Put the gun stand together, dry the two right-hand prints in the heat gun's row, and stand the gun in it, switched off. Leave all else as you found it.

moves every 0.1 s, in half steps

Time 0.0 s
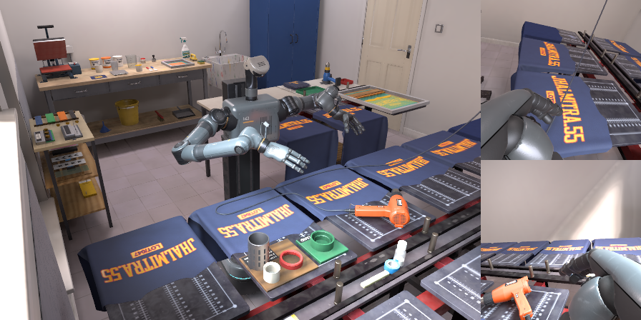C526 R556671585569567527550483415096t517487622i529606624m506607625r482607621e433676623 L645679688530566431419480445096t517513622i529394624m506393625r482393621e611670791

hold
R500494500 L500496500
R500482500e500482500 L500482500e500482500
R500466500e500466500 L500466500e498464501
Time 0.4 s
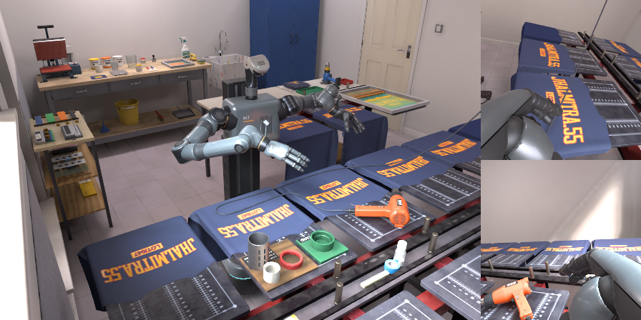C526 R556669585569567527550483415096t517487622i529606624m506607625r482607621e433674623 L645677688530566431419480445096t517513622i529394624m506393625r482393621e611669791

R500454500e500454500 L500454500e500454500
R499446503e501450497 L499446503e503454497
R500452500e499456498 L500452500e503458497
R500458500e500460500 L500458500e502460499
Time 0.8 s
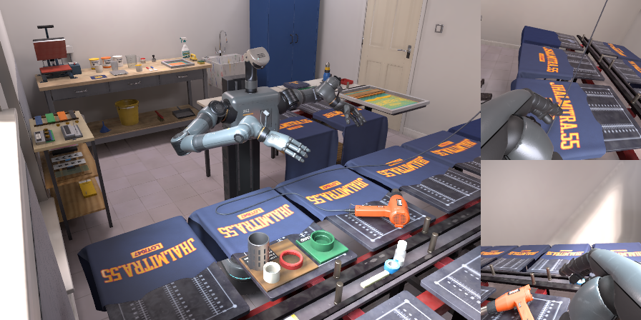C526 R556658585569567527550483415096t517487622i529606624m506607625r482607621e433665622 L645666688530566431419480445096t517513622i529394624m506393625r482393621e612659790

R500462500e500462500 L500462500e500462500
R500464500e500464500 L500464500e498464501
R500468500e499464503 L500466500e498462501
R500474500e497468503 L500474500e495464504
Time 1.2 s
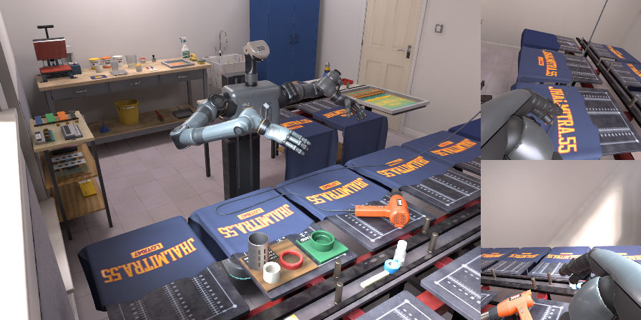C526 R556651585569567527550483415096t517487622i529606624m506607625r482607621e433656622 L645659688530566431419480445096t517513622i529394624m506393625r482393621e612651790

hold
hold
hold
hold
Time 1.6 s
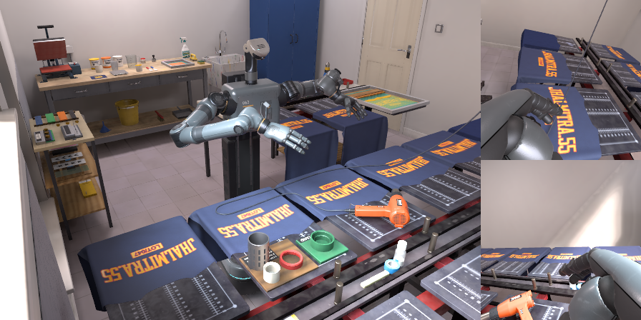C526 R556649585569567527550483415096t517487622i529606623m506607625r482607621e433654623 L645658688530566431419480445096t517513622i529394624m506393625r482393621e611649791

hold
B500500499
B500500495
B500500486
B500500475
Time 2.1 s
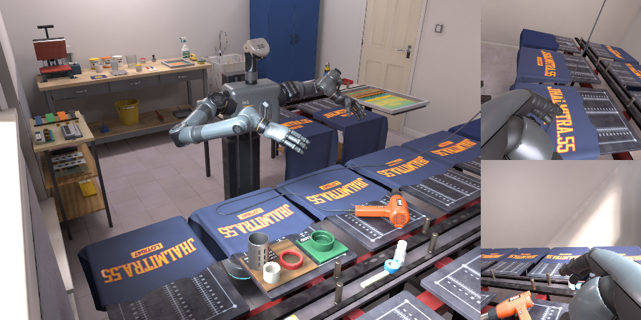C526 R554649584570567526549483415096t517487622i529606623m506607625r482607621e432654624 L645657686529566430418480446096t517513622i529394623m506393625r482393621e612649789

R497500499 B500500464
R496500499 L497498497 B500500456
R496500499 B500500449
B500500442
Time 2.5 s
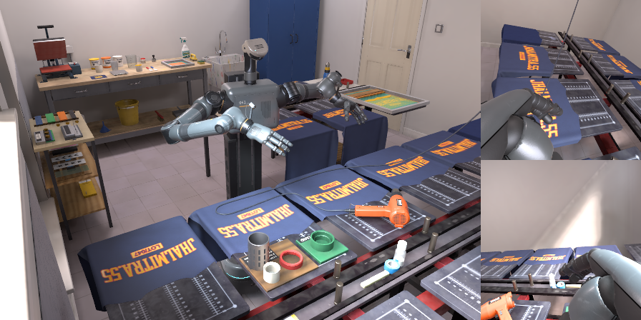C526 R536649580572567518538483409096t517487622i529606623m506607625r482607621e419654634 L638657669520566427412480457096t517513622i529394623m506393625r482393621e619648776

L500500500 B500500435
R498498501 B500500429
B500500425
L497498499 B500500421
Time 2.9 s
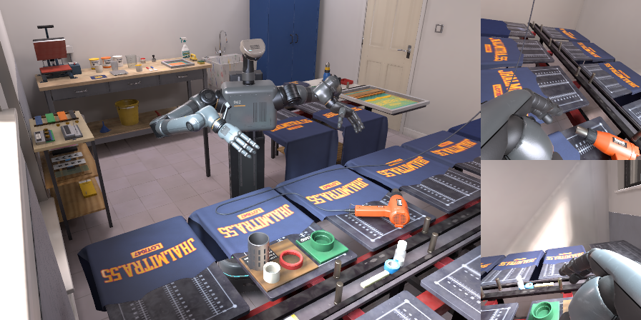C526 R509649577574567505522483404096t517487622i529606623m506607625r482607621e402654654 L626657647507566425406480473096t517513622i529394623m506393625r482393621e627648752

R498500501 B500500418
B500500416
B500500416
B500500418
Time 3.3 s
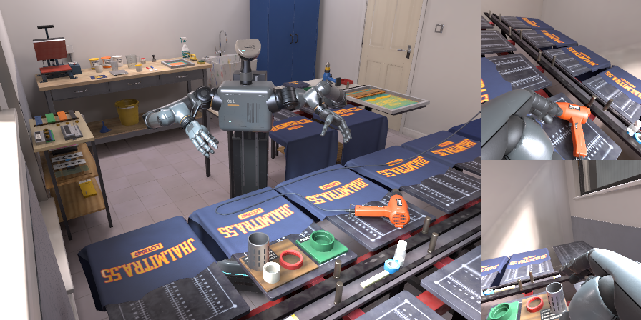C526 R473649581573567487498483402096t517487622i529606623m506607625r482607621e387654682 L603657621489566426402480496096t517513622i529394623m506393625r482393621e629648722

B500500420
B500500423
B500500427
B500500433
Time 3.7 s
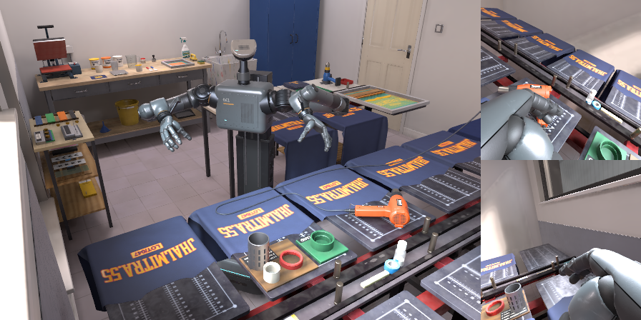C526 R436649595567567468473483405096t517487622i529606623m506607625r482607621e380654711 L572657600470566431404480522096t517513622i529394623m506393625r482393621e625648694

B500500439
L503500501 B500500446
R502500499 B500500454
B500500463
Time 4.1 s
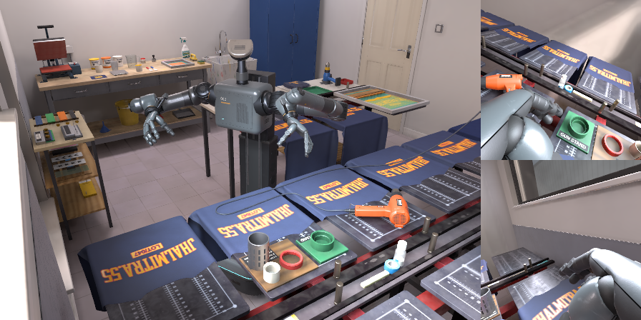C526 R415649609561567457457483411096t517487622i529606623m506607625r482607621e379654732 L550657591459566437409480537096t517513622i529394623m506393625r482393621e618648676

B500500473
R504500499 L503500501 B500500482
B500500491
R504498499 L504500501 B504500498
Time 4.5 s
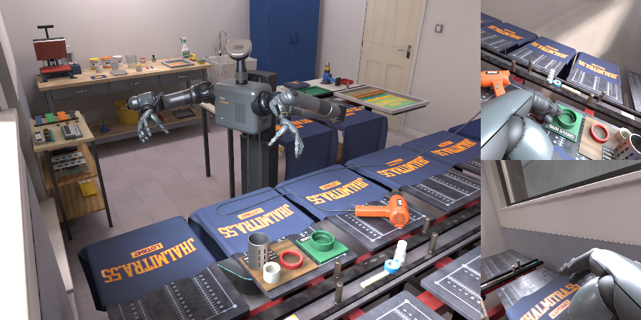C526 R409649614558567454452483414096t517487622i529606623m506607625r482607621e380654740 L542657589456566439412480543096t517513622i529394623m506393625r482393621e614649669

B513500501
R499502496 B525500501
L493504492 B536500500
B546500500
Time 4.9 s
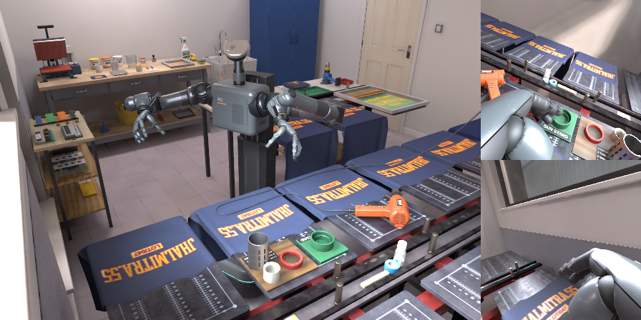C526 R404649607558567454452482414096t517487622i529606624m506607625r482607621e374654732 L538657582455565439412480543096t517513622i529394623m506393625r482393621e609649662

B554500500
B560500500
B564500500
B567500500
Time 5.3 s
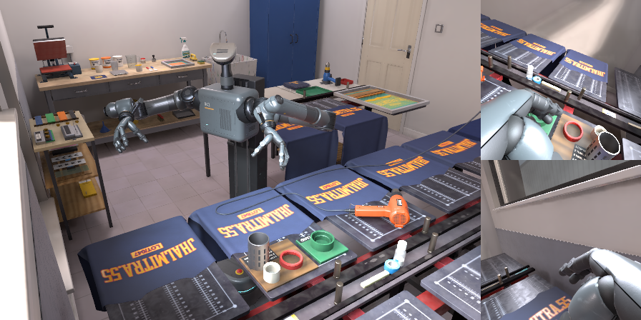C526 R389649587558567454452482414096t517487622i529606623m506607625r482607621e359654712 L522657561455566439412480543096t517513622i529394623m506393625r482393621e594649642

B566500500
B564500500
B559500500
B553500500
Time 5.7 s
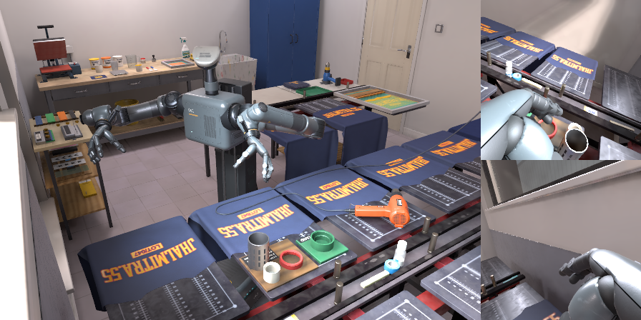C526 R372650564559567454452483414096t517487622i529606623m506607625r482607621e343654690 L505658538456566439412480543096t517513622i529394623m506393625r482393621e578649620

B545500500
B534500500
B523500500
B511500500
